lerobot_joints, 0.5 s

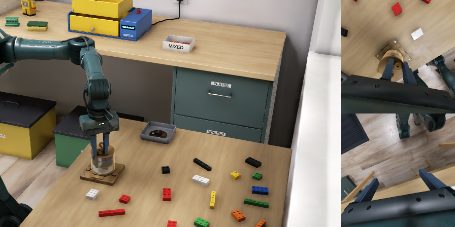R joints 97 64 -83 129 -79 98 -115, 341 -239 165, 0 0 -100, 0 100 0, 110. L joints 93 27 -94 78 -87 89 9, 539 133 105, 0 0 -100, -67 -74 -1, 25. Torso joints 280. Base. Camera 1274 -1007 946, -36 81 -46, 90 43 5
{"right_j1.pos": 97.0, "right_j2.pos": 64.5, "right_j3.pos": -83.0, "right_j4.pos": 128.9, "right_j5.pos": -79.3, "right_j6.pos": 98.4, "right_j7.pos": -114.6, "right_grip.pos": 100, "left_j1.pos": 93.2, "left_j2.pos": 27.1, "left_j3.pos": -93.5, "left_j4.pos": 78.3, "left_j5.pos": -87.2, "left_j6.pos": 88.6, "left_j7.pos": 8.9, "left_grip.pos": 22, "t1.pos": 280.1, "forward.pos": 0.0, "left.pos": 0.0, "turn_left.pos": 0.0}

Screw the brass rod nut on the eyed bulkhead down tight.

{"right_j1.pos": 97.0, "right_j2.pos": 64.5, "right_j3.pos": -83.0, "right_j4.pos": 128.9, "right_j5.pos": -79.3, "right_j6.pos": 98.4, "right_j7.pos": -114.5, "right_grip.pos": 100, "left_j1.pos": 92.7, "left_j2.pos": 27.2, "left_j3.pos": -92.8, "left_j4.pos": 78.6, "left_j5.pos": -87.6, "left_j6.pos": 89.0, "left_j7.pos": -9.1, "left_grip.pos": 0, "t1.pos": 280.1, "forward.pos": -0.1, "left.pos": 0.1, "turn_left.pos": 0.0}
